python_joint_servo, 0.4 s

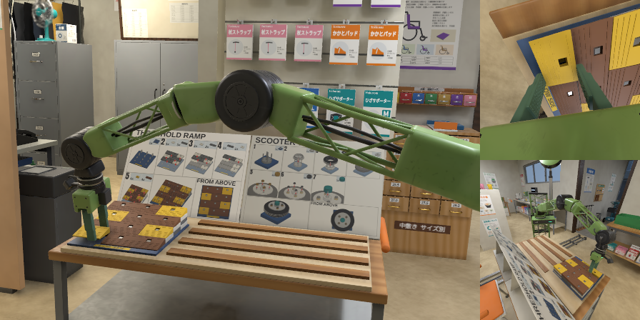R joints -18 70 43 -13 65 -5, 1135 302 40, 10 -18 -98, 47 -86 21, 56. Torso joints 586. Base. Camera 48 969 478, 65 -74 -19, -75 -67 3
arm.servo_j([-0.318, 1.225, 0.755, -0.229, 1.131, -0.089])
arm.gripper.move(0.056)
torso.move(0.586)
base.move(0.000, 0.000, 0.000)

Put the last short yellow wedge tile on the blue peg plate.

arm.servo_j([-0.317, 1.230, 0.759, -0.230, 1.121, -0.088])
arm.gripper.move(0.047)
